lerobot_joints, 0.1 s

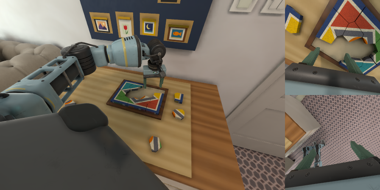R joints 39 122 11 108 126 -96 21, 376 -446 332, 0 0 -100, 0 -100 0, 110. L joints 114 49 -83 85 -96 91 -97, 584 334 70, 1 0 -100, -74 67 0, 78. Torso joints 335. Base. Head 43 46. Camera 197 55 477, 51 48 -71, 68 -73 0
{"right_j1.pos": 38.7, "right_j2.pos": 121.7, "right_j3.pos": 11.5, "right_j4.pos": 107.6, "right_j5.pos": 125.8, "right_j6.pos": -96.4, "right_j7.pos": 21.1, "right_grip.pos": 100, "left_j1.pos": 113.8, "left_j2.pos": 49.3, "left_j3.pos": -82.5, "left_j4.pos": 84.5, "left_j5.pos": -95.7, "left_j6.pos": 90.5, "left_j7.pos": -97.3, "left_grip.pos": 71, "t1.pos": 334.8, "forward.pos": 0.0, "left.pos": 0.0, "turn_left.pos": 0.0, "pan.pos": 42.9, "tilt.pos": 45.6}

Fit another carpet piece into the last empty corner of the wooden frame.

{"right_j1.pos": 38.8, "right_j2.pos": 121.6, "right_j3.pos": 11.5, "right_j4.pos": 107.6, "right_j5.pos": 125.9, "right_j6.pos": -96.5, "right_j7.pos": 21.0, "right_grip.pos": 100, "left_j1.pos": 113.7, "left_j2.pos": 41.3, "left_j3.pos": -81.7, "left_j4.pos": 79.4, "left_j5.pos": -96.9, "left_j6.pos": 91.1, "left_j7.pos": -71.3, "left_grip.pos": 71, "t1.pos": 334.8, "forward.pos": -0.1, "left.pos": 0.2, "turn_left.pos": 0.0, "pan.pos": 42.9, "tilt.pos": 45.6}
